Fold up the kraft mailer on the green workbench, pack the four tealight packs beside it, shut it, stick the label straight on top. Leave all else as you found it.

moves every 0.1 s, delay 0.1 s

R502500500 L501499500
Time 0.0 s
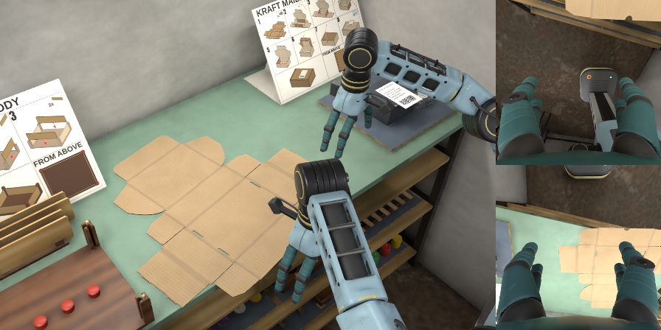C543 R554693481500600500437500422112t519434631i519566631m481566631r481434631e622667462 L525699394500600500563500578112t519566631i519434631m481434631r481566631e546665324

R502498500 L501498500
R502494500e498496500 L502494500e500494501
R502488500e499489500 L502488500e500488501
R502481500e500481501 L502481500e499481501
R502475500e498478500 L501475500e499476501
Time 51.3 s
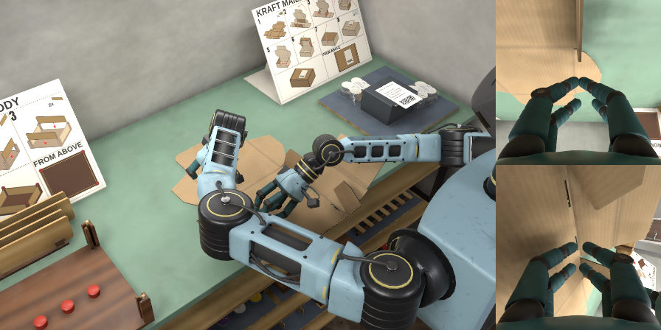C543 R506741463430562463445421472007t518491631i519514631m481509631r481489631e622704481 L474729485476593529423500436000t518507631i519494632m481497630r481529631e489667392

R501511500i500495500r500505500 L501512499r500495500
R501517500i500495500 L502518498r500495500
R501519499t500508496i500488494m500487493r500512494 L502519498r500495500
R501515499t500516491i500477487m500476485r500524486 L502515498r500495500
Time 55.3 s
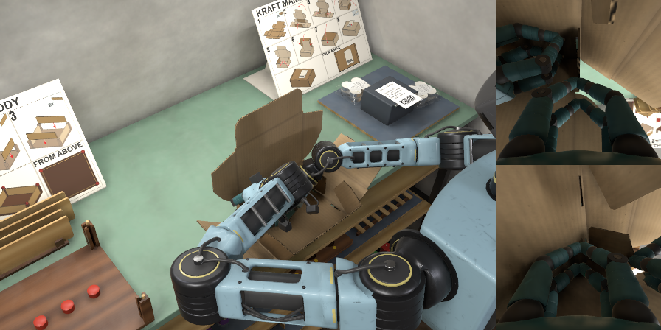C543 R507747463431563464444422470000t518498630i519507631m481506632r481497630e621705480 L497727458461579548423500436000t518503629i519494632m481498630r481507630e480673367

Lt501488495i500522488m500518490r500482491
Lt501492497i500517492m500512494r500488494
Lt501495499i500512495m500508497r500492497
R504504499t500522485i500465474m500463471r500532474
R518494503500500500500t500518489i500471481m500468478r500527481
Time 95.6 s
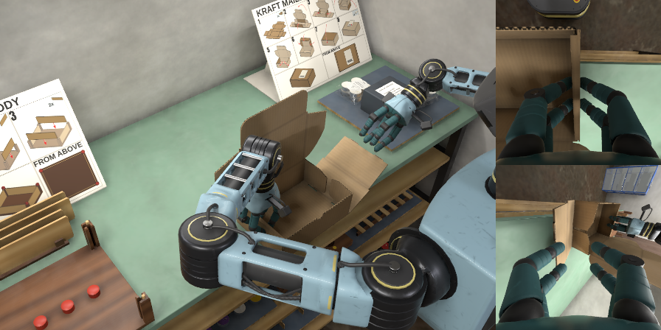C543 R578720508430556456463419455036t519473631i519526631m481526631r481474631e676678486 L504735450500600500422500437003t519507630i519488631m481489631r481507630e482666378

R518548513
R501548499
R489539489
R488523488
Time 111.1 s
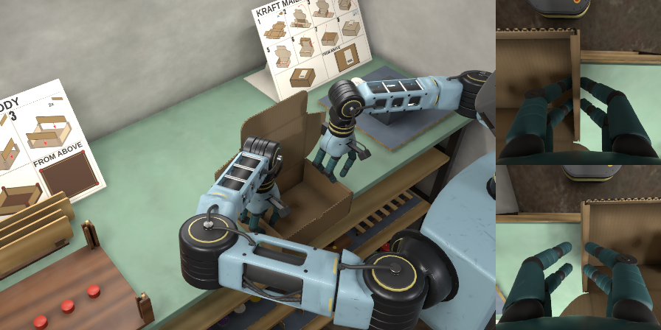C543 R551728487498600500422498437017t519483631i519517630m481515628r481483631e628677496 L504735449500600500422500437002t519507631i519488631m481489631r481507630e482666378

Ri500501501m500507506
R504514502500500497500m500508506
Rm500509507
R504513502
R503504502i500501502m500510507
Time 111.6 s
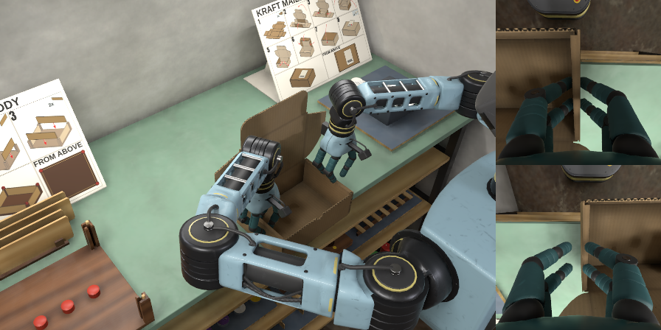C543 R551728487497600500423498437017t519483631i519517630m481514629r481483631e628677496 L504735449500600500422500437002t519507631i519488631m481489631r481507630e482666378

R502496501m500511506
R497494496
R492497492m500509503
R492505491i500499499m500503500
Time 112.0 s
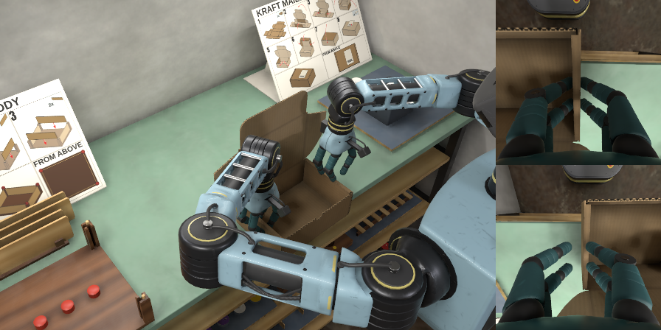C543 R551727488499600500422499437019t519483631i519518632m481520634r481483631e627676496 L504735450500600499422500437003t519507631i519488631m481489631r481507630e482666378

R496515494m500496497
R500522497m500493496
R501523499
R501516500
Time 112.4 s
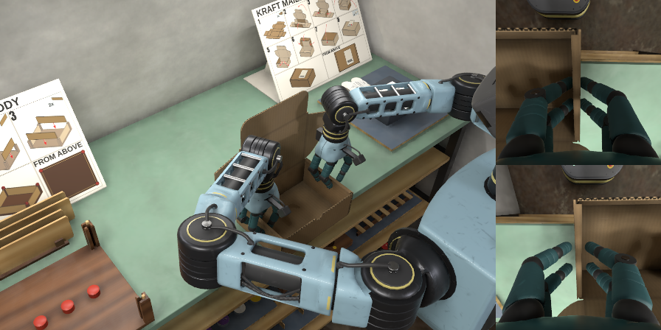C543 R548732485500600500422500437017t519483631i519517631m481519632r481483631e624678495 L504735450500600500422500437003t519507631i519488631m481489631r481507630e482666378

hold
R501502499
Rt500505500i500494500m500494500r500506500
hold
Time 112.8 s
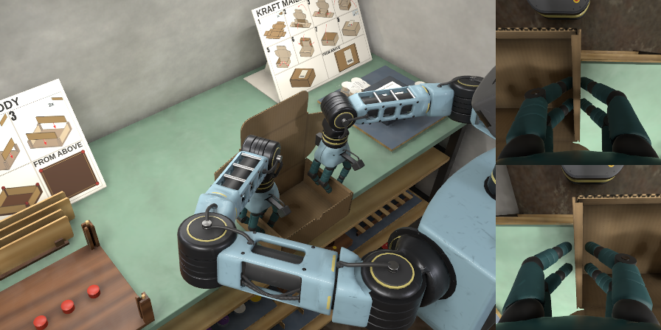C543 R548735486500600500422500437017t519484631i519517631m481517631r481483631e625679494 L504735450500600500422500437003t519507631i519488631m481489631r481507630e482665378

Rt500505500m500494500r500506500
Rt500505500i500494500m500494500r500506500
Rt500501500i500499500m500499500r500506500
Rt500511495i500483492m500482492r500517492
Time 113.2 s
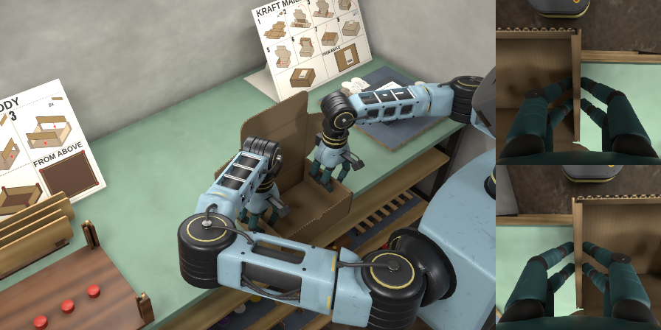C543 R548735485500600500422500437007t519489632i519512632m481512632r481489632e625679494 L504735450500600500422500437003t519507631i519488631m481489631r481507630e482666378

Rt500521488i500468479m500467479r500532479
Rt500528481i500458466m500457465r500541466
Ri500459467m500459466
Rt500526483i500460468
Rm500459467r500539468
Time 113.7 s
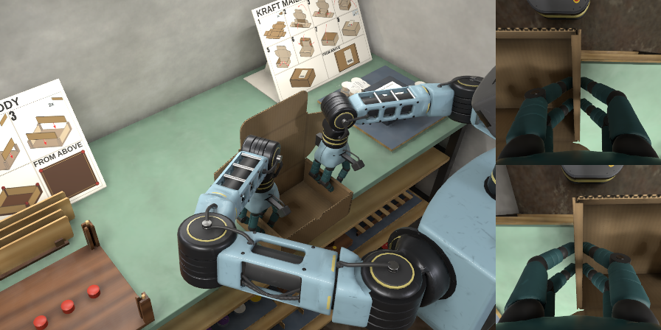C543 R548735485500600500422500437003t519491630i519510631m481510631r481491631e625679494 L504735450500600500422500437003t519507631i519488631m481489631r481507630e482666378

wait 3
B503498500
B511491500
B522481499
B532471498
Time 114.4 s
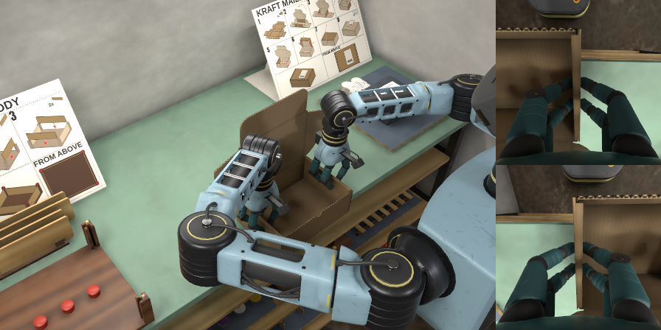C543 R548735488500600501422501437003t519491630i519510631m481510631r481491631e625679497 L504735452500600500422500437003t519507631i519488631m481489631r481507630e482666380

B540465498
B544462498
B544462498
B541464498
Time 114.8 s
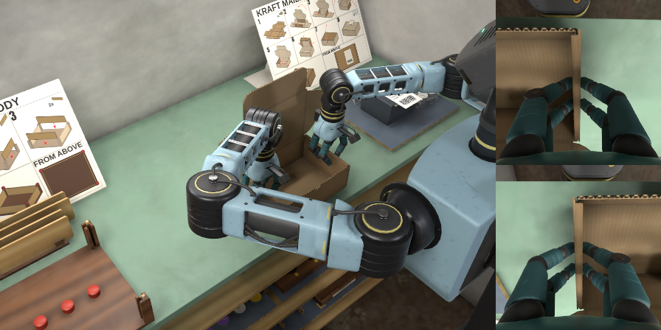C543 R550736513500600500422500437003t519491630i519510631m481510631r481491631e626679517 L506735477500600499422500438003t519507631i519488631m481489631r481507630e483666402

R501498497 B534470498
B524479498
B513489499
hold
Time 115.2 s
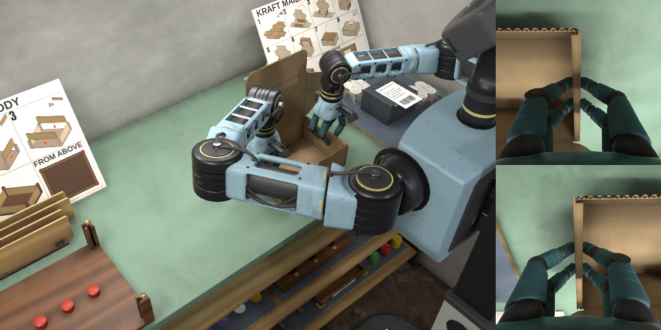C543 R552736530500600500422500438003t519491630i519510631m481510631r481491631e628679537 L507735495500600499421499438003t519507631i519488631m481489631r481507630e484665422

hold
hold
hold
hold
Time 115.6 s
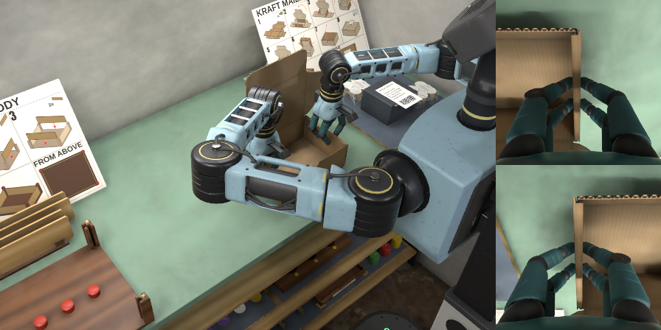C543 R552735529500600501422500438003t519491630i519510631m481510631r481491631e628679538 L507735494500600500421500438003t519507631i519488631m481489631r481507630e484665423

Rt500525485r500539467
hold
hold
hold
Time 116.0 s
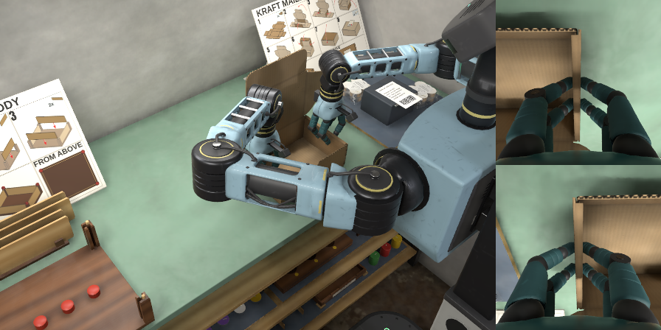C543 R552735530500600500422500438003t519491630i519510631m481510631r481491631e628679538 L507735495500600499421500438003t519507631i519488631m481489631r481507630e484666423

hold
Rt500518490i500469480m500468479r500530479 Lt500481490i500532480m500531480r500468475
Rt500506498i500490496m500490496r500510496 Lt500494498i500510496m500510496r500489495
Rt500499500i500501500m500501500r500499500 Lt500501500i500499500m500499500r500501500
Rt500497500i500504500m500504500r500497500 Lt500503500i500497500m500497500r500503500
Rt500495500i500505500m500506500r500494500 Lt500506500i500495500m500495500r500505500
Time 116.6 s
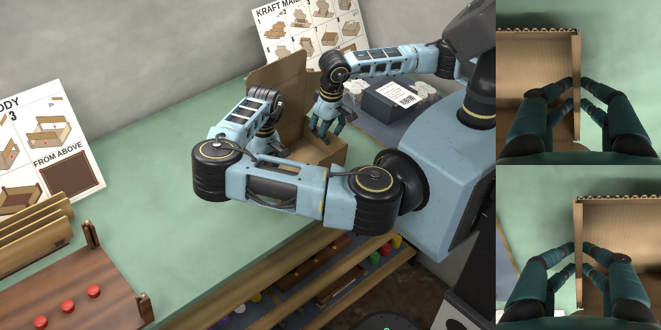C543 R552735530500600500422500438007t519489630i519512631m481512632r481489632e628679538 L507735495500600499421500438007t519509631i519486631m481487631r481510631e484665423

Rt500486500i500513499m500514499r500485499 Lt500516499i500487499m500487499r500514499
Rt500488500m500511499r500487499 Lt500514500i500489500m500489500r500513500
Rt500493501i500508500m500507500r500492500 Lt500508500i500495500m500495500r500509500
Ri500503500m500502500
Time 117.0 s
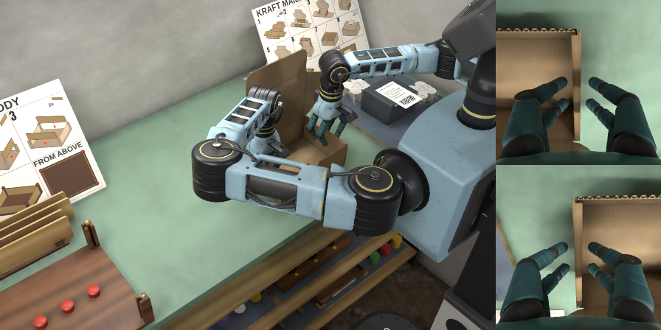C543 R552735530500600500422500438030t519477630i519523631m481523631r481477631e628679538 L507735495500600500421500438031t519523631i519476631m481476631r481521631e484665423

hold
Li500501500
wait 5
L502499500
hold
hold
hold
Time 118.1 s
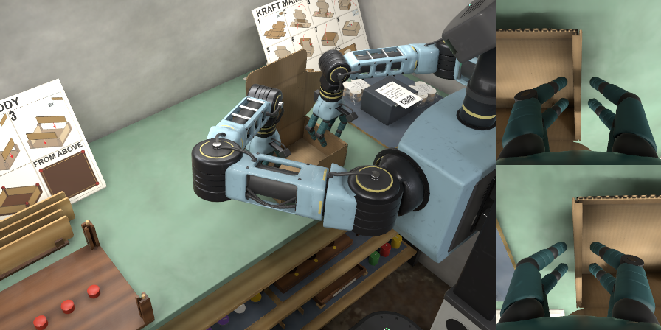C543 R552735530500600500422500438032t519476631i519524631m481524631r481476631e628679538 L507735495500600500421500438031t519524631i519477631m481477631r481523631e484665423

R501497499 L501497499
R501482499 L501481499
R502465501t500494500i500505500m500505500r500495500 L501463499
R509456506t500482500i500517500m500517500r500483500 L497453495503504500500
R518458513t500472500i500528500m500528500r500472500 L491454489505510499500
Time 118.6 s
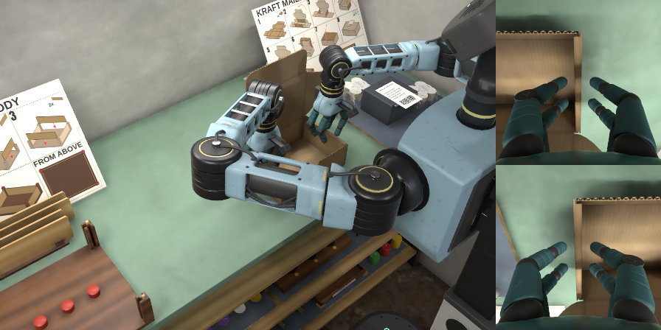C543 R552730530500600500422500438034t519475631i519525631m481525631r481475631e628677538 L507729495500600500421500438031t519524631i519477631m481477631r481523631e484663423

R532472525 L482465481509517499500
R543485535 L476477475510522499500t500495500i500504500m500504500r500496500
R549495543r500494499 L472485472512524499500t500492498i500511497m500511497r500490498
R547499548500501500500 L472488471512525498500t500497500i500503500m500503500r500497500
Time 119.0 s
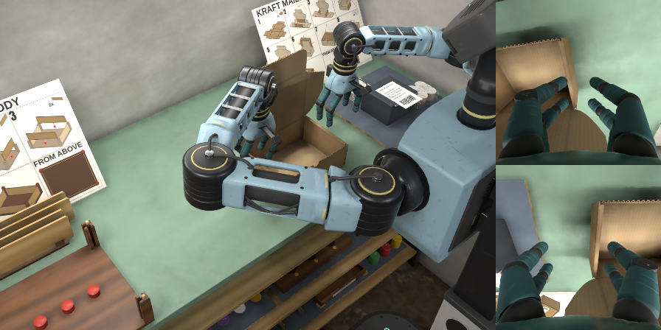C543 R561719538499600500422500438086t519448632i519551631m481551631r481449632e638673541 L502716490502600509412506453029t519523631i519477631m481478631r481523631e481659410

R539501553500502499500i500501500 L472488472512525498500t500492497i500513496m500513496r500488496
R530502557500503499500 L473488475512525498500t500501501i500498501m500498501r500502501
R521502560500503499500 L475487482512525498500t500502501
R516503562500504500500 L478486490513525498500m500494502
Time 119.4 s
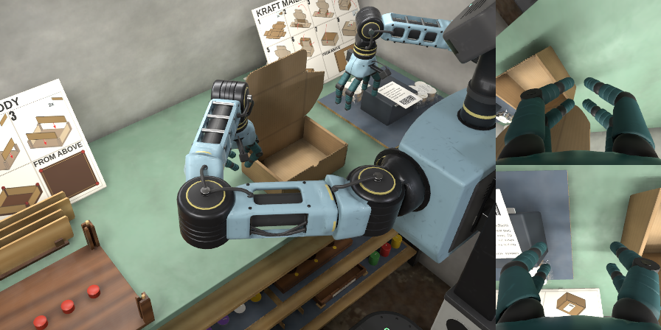C543 R575719556500600500421499439089t519447632i519553631m481553631r481447631e650671541 L492712480509597523402513484012t519515629i519487629m481487629r481514629e481661391

R513503562501504500500 L481485499513525499500
R513504562501504500500 L484483507513525499500
R513503562502504500500 L488482514513525499500
R512503559502503500500 L490481519513525499500
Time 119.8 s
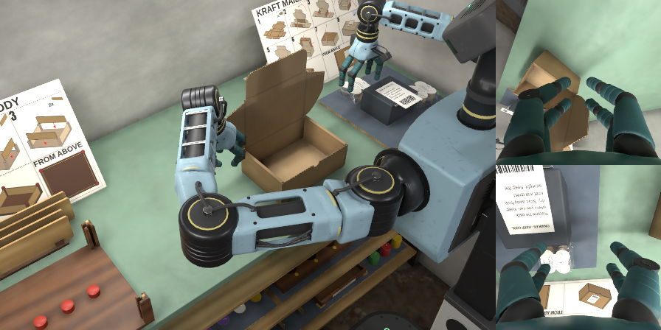C543 R581720578500600498418499443090t519447632i519553631m481553631r481447631e647671541 L485706479520592533403516517021t519519631i519482631m481482631r481519631e482662385

R509502541 L491481522513525498500
R505501520502501499500e487498499 L492480524513525498500e496497527
Re496498499 L492480524513525499500
L493479524514525499500
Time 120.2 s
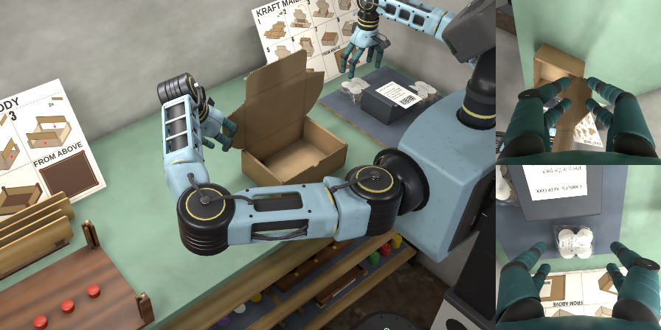C543 R584721594500600499416499445090t519447632i519553631m481553631r481447631e640669541 L481700487534586539413513548021t519519631i519482631m481481631r481519631e481662391

L493479524514525499500
L493482524513523499500
R500500499 L495488517509516499500
hold
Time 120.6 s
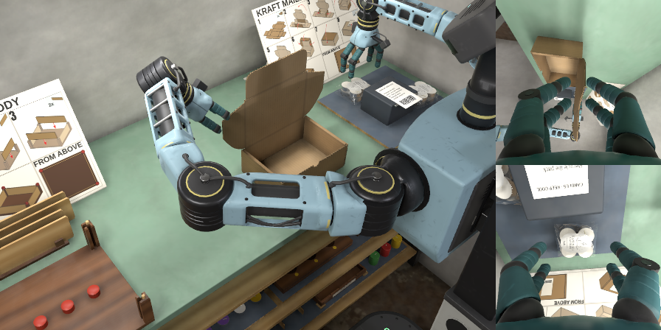C543 R584721594500600500416500445090t519447632i519553631m481553631r481447631e640669541 L479693495547579539430506571021t519519631i519482631m481481631r481519631e480661404

hold
hold
L501499498
R501503499
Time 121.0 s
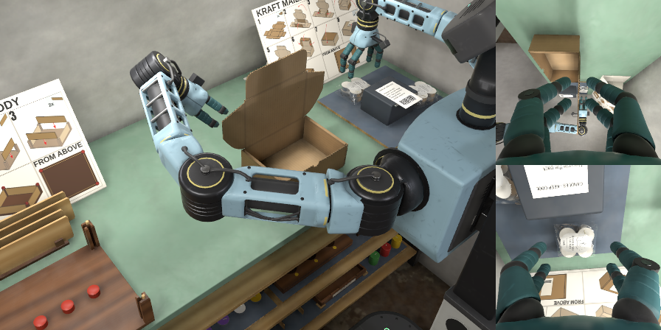C543 R584721594500600500416500445090t519447632i519553631m481553631r481447631e640669541 L478691498551576539438502578021t519519631i519482631m481481631r481519631e481661407

R501518501500501500500
R501533502500502500500
R501539501
R501535501
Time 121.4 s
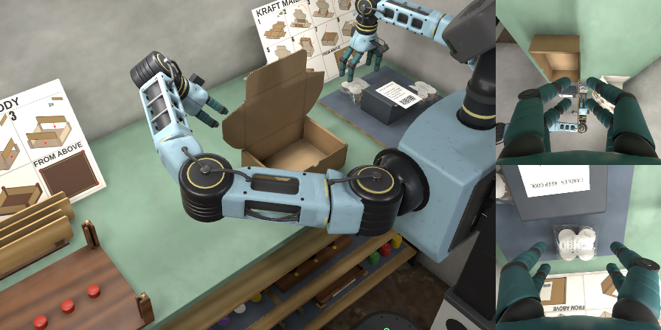C543 R584726595500600500416500446090t519447632i519553631m481553631r481447631e639671541 L478691498551576539438502578021t519519631i519482631m481481631r481519631e481661407

R501529500
R501525499
R501516499
R501508498
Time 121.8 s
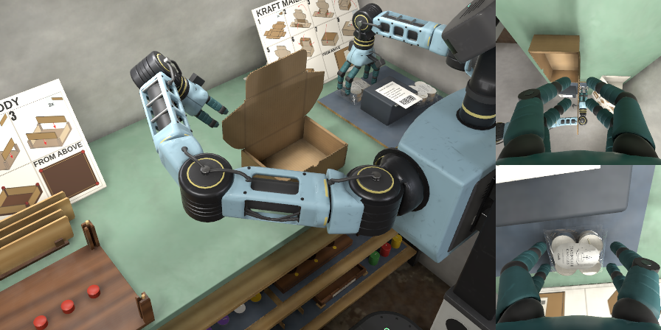C543 R584737595500600500415500447090t519447632i519553631m481553631r481447631e637675540 L478691498551577539438502578021t519519631i519482631m481481631r481519631e481661407

hold
Rt500505500i500494500m500494500r500506500
Rt500511500i500487500m500488500r500512500
Rm500488500r500512500
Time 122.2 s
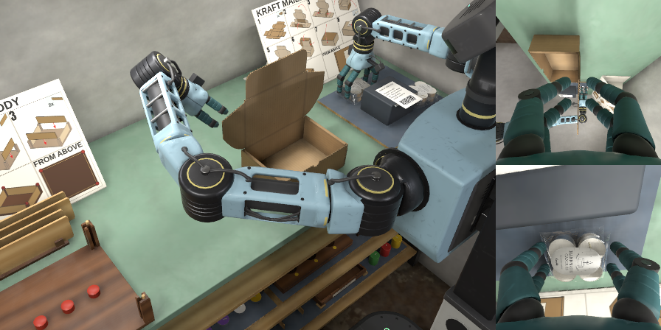C543 R584740595500600500415500447088t519448632i519552631m481552631r481448631e637676540 L478691498551577539437502578021t519519631i519482631m481481631r481519631e481661407

Rt500511500i500489500m500489500r500511500
Rt500501500i500496500m500496500r500504500
Rt500505500i500488500m500488500r500512500
Rt500511500i500479499m500479499r500521499
Rm500479499
Rr500521499
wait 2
R501481499
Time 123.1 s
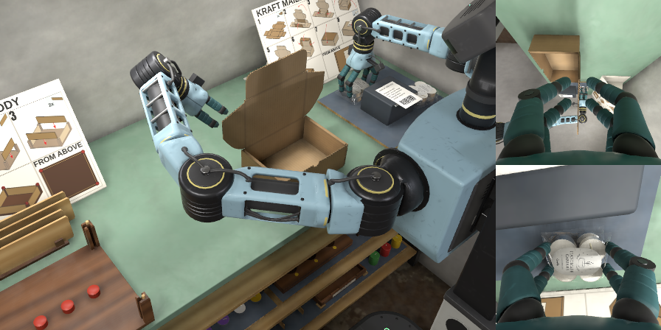C543 R584740595500600500415500447070t519456631i519543631m481544631r481455631e637676540 L478691498551576539438502578021t519519631i519482631m481481631r481519631e481661407

R501462499
R501446497500498501500
R500446491500495501500
R499458480500487500500
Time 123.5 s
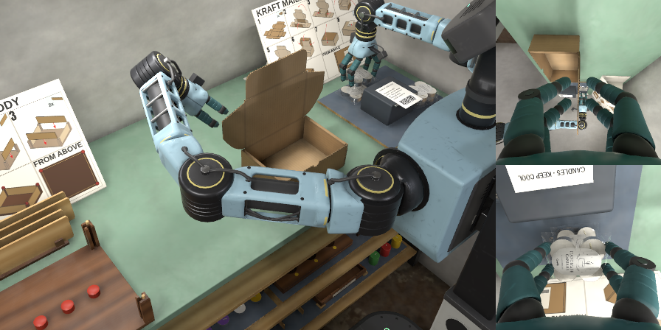C543 R584730595500600500416500446070t519456631i519543631m481544631r481455631e639672541 L478691498551576539438502578021t519519631i519482631m481481631r481519631e481661407

R498473470499479500500
R497488463499473499500
R497496461499472500500
R497500460499471500500
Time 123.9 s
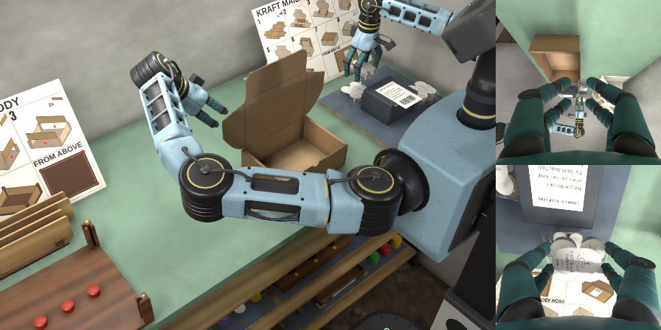C543 R583718585500600501432500427070t519456631i519543631m481544631r481455631e646669541 L478691498551576539438502578021t519519631i519482631m481481631r481519631e481661407

R497501460499471500500
R497501459499471500500
R497501459499471500500
R496501460499471500500
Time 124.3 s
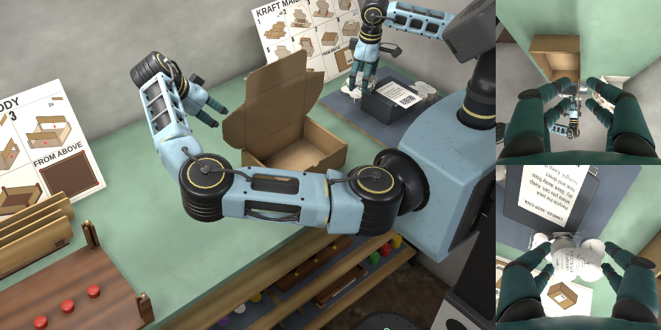C543 R581719571500600501462501408070t519456631i519543631m481544631r481455631e652670541 L478691498551576539438502578021t519519631i519482631m481481631r481519631e481661407

R496501460499471500500
R494502459499471499500
R490501457499471499500
R480501454499472500500
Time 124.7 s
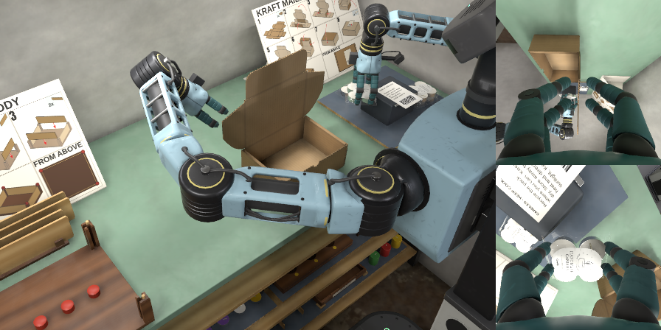C543 R580719559500600501492501400070t519456631i519543631m481544631r481455631e654671540 L478691498551576539438502578021t519519631i519482631m481481631r481519631e481661407

R468501452499474500500
R456501451499477500500e458500503
R448500452499480500500e445501500
R443499453500483500500e440501496
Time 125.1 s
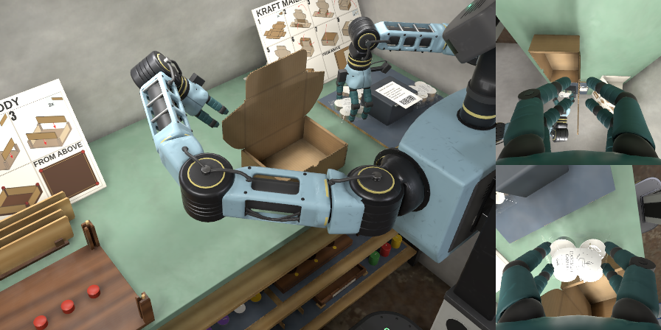C543 R567720540500600500527500404070t519456631i519543631m481544631r481455631e646672541 L478691498551577539437502578021t519519631i519482631m481481631r481519631e481661407

R442499454500484501500e438502491
R442499454500484501500
R443499454500484501500
R443499454500484501500
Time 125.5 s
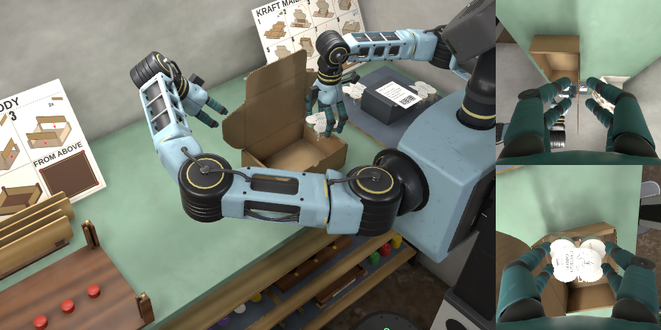C543 R546720524501600500546499411070t519456631i519543631m481544631r481455631e624672538 L478691498551577539438502578021t519519631i519482631m481481631r481519631e481661407

R444500455500485501500
R448505459500488502500
R455510464500493502500
R472509477500497502500
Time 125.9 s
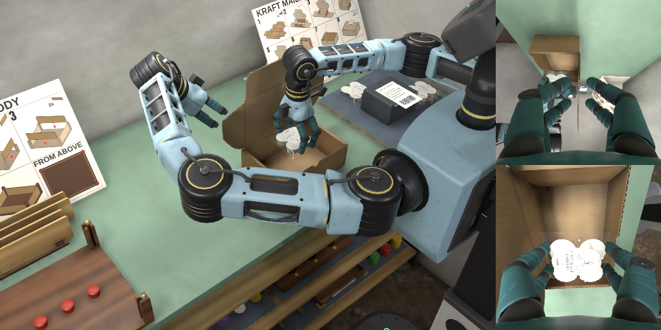C543 R526721509501600500561499421070t519456631i519543631m481544631r481455631e602671528 L478691498551576539437502578021t519519631i519482631m481481631r481519631e481661407

R488504489
hold
hold
hold
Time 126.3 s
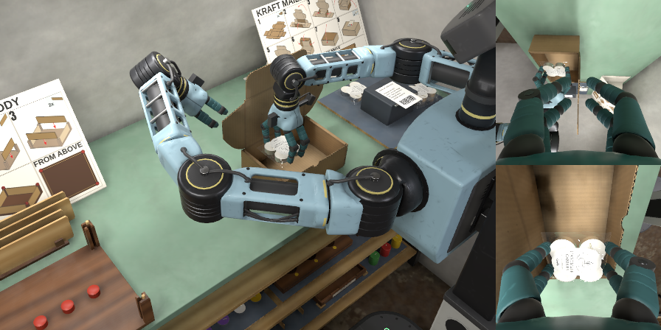C543 R521723504500600500562500422070t519456631i519543631m481544631r481455631e595671522 L478691498551576539438502578021t519519631i519482631m481481631r481519631e481661407

R501500500
hold
hold
R502500501
hold
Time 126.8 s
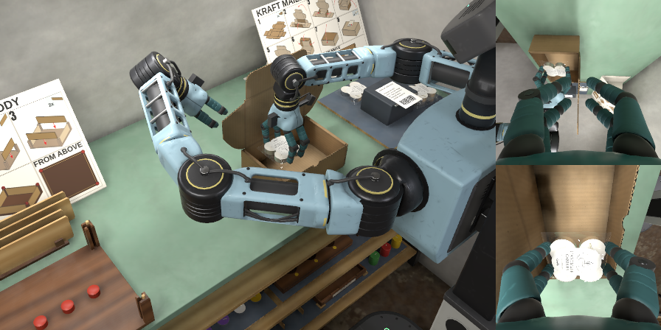C543 R521723504500600500562500422070t519456631i519543631m481544631r481455631e596671523 L478691498551576539437502578021t519519631i519482631m481481631r481519631e481661407

hold
hold
R501518500
R501536501
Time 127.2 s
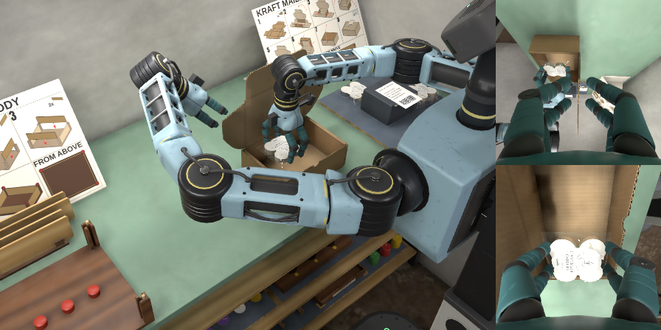C543 R521723505500600500562500422070t519456631i519543631m481544631r481455631e596672523 L478691498551576539438502578021t519519631i519482631m481481631r481519631e481661407

R501549501
R501549501
R501542500
R502532500t500509500i500486499m500485499r500516499
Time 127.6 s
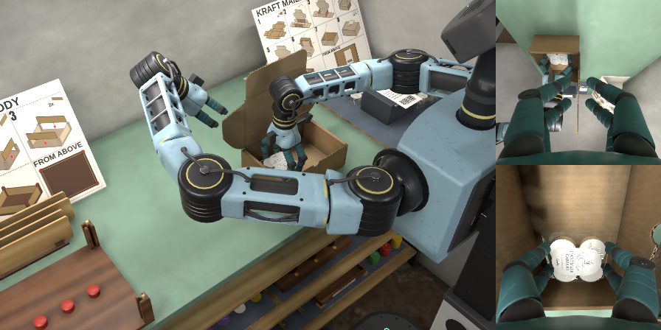C543 R521740505501600500562499422070t519456631i519543631m481544631r481455631e596678521 L478691498551576539437502578021t519519631i519482631m481481631r481519631e481661407

R502518499t500503500i500495500m500495500r500506500
Rt500499500i500501500m500501500r500499500
Rt500497500i500503500m500503500r500497500
Rt500495500i500505500m500505500r500495500
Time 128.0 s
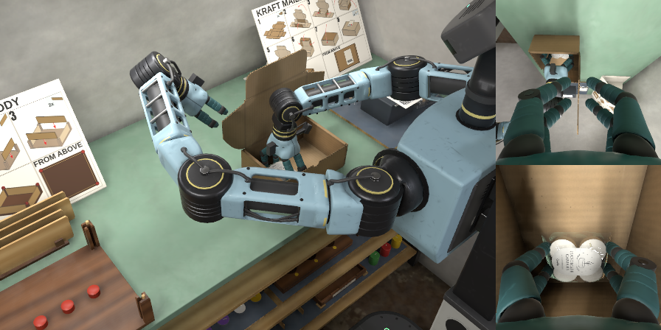C543 R521746505500600500562500422073t519455631i519544631m481545631r481454631e596682520 L478691498551576539437502578021t519519631i519482631m481481631r481519631e481661407

Rt500491500i500510500m500508500r500492500
Rt500493500i500508500r500494500
Rt500497500i500505500m500504500r500497500
hold
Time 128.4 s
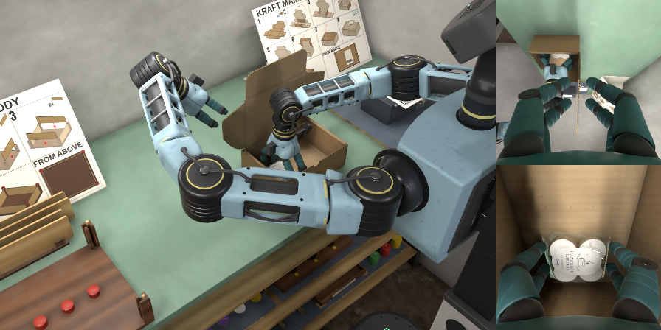C543 R521746505500600500562500422090t519447631i519553631m481553631r481447631e596682520 L478691498551576539437502578021t519519631i519482631m481481631r481519631e481661407

hold
hold
hold
R502499500
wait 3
R501479500
R501459500
R501444500
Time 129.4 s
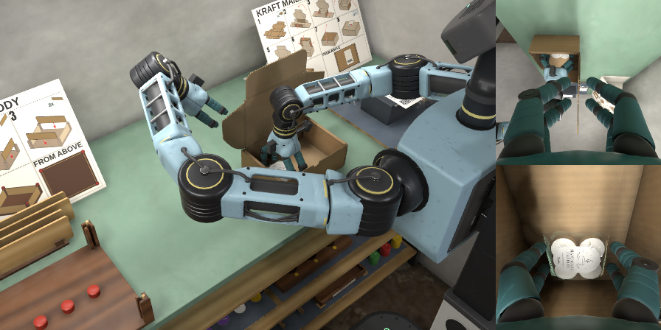C543 R521743505500600500562500421090t519447631i519553631m481553631r481447631e596681520 L478691498551576539438502578021t519519631i519482631m481481631r481519631e481661407

R504442500
R513446508500503500500
R525455518500506499500
R540471530500510499500
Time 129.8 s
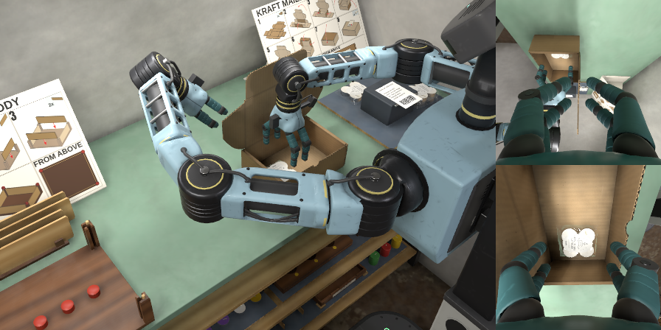C543 R523723507499600500561501420090t519447631i519553631m481553631r481447631e597672524 L478691498551576539438502578021t519519631i519482631m481481631r481519631e481661407

R552487539500512499500
R559497544499514499500
R561502545499515499500
R561502545499515499500
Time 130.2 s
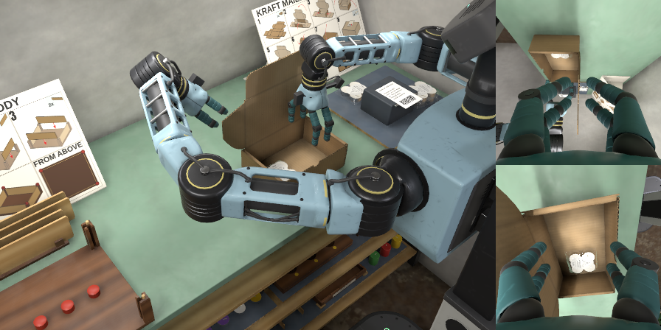C543 R538718518499600500550501413090t519447631i519553631m481553631r481447631e613670535 L478691498551576539438502578021t519519631i519482631m481481631r481519631e481661407

R561502545500515499500
R561502545500515499500
R560502545500515499500
R558502546499517499500
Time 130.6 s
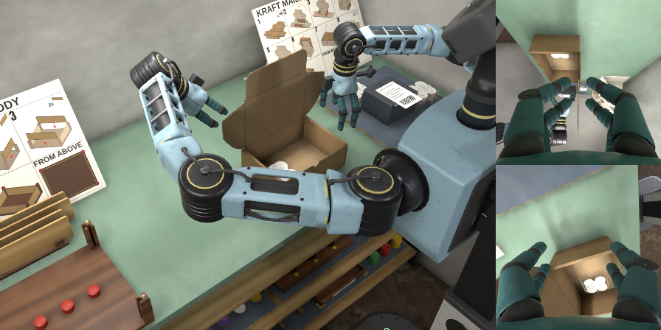C543 R559719534499600500533501406090t519447631i519553631m481553631r481447631e636671541 L478691498551576539438502578021t519519631i519482631m481481631r481519631e481661407

R553502548499520499500
R540502547500524499500
R526501546500527499500
R514501543500529499500
